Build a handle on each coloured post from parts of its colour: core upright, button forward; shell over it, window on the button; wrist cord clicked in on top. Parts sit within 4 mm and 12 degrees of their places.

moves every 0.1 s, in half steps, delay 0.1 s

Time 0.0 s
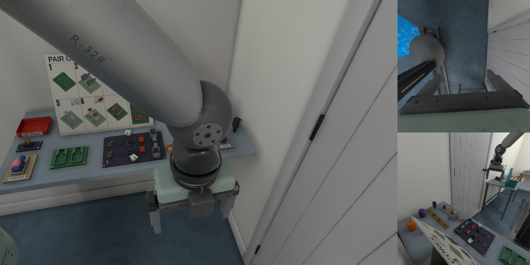C541 R501600305500600500597500525110e437479289

hold
B503500495
B509500482
B518500466
B527500452
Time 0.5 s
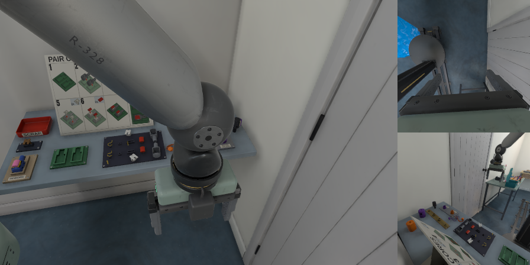C541 R502600304500600500598500522110e437479289

B533501441
B535502436
B534504436
B531506441
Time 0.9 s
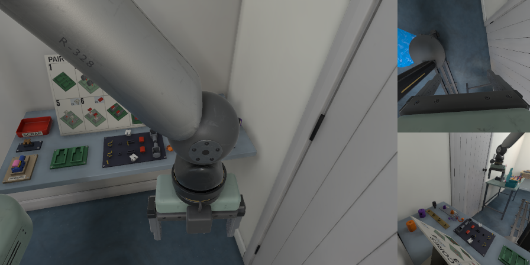C541 R502600298500600500600500504110e436479296

B526506451
B518505465
B509503481
hold
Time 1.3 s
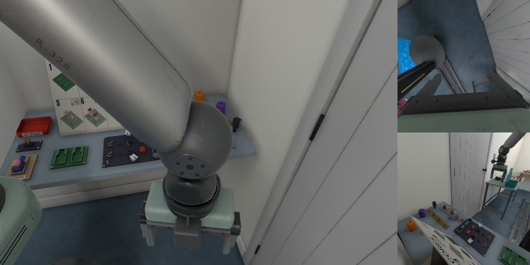C541 R500600294500600500599500490110e434479301

hold
hold
hold
hold
R500500517501502498500
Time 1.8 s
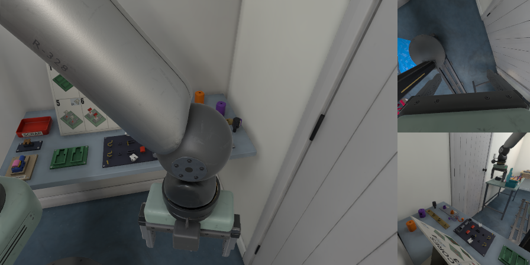C541 R500600294500600500599500490110e434479301

R499500542504504498500
R498500570507506498500
R498500590510508497500
R499498603511508495500
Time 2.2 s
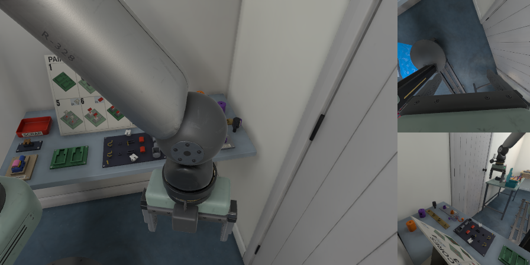C541 R500600303501600503599499487110e433479303

R498500608511508495500
R497500606511508495500
R498500605514508495500
R497500606512510497500
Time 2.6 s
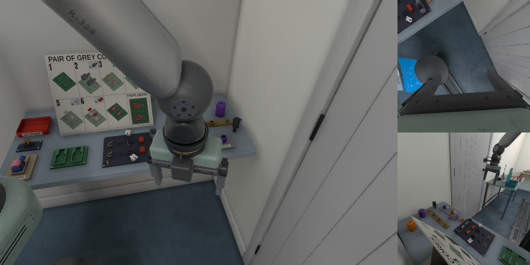C541 R499600326505599510598497480110e432478309

R498500608512510497500
R498498608512508497500
R498498605512508497500
R499500606512508497500
